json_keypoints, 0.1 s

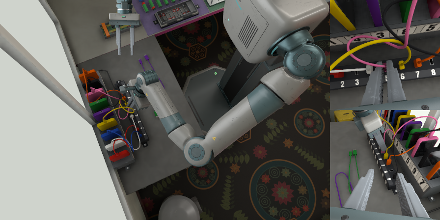R 522 -223 188, 36 74 -57, 90 -44 0, 45. L 611 -9 69, 43 -1 -90, -1 -100 0, 8. Base. Camera 609 388 1226, -12 -27 -96, -91 42 0
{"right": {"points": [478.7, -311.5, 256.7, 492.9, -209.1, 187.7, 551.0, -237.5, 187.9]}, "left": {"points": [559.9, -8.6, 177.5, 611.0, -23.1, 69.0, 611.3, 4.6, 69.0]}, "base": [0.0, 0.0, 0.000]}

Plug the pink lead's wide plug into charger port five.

{"right": {"points": [479.6, -311.7, 256.3, 493.7, -209.3, 187.3, 551.8, -237.7, 187.4]}, "left": {"points": [560.9, -8.8, 165.2, 611.0, -19.6, 56.2, 611.3, 0.4, 56.2]}}
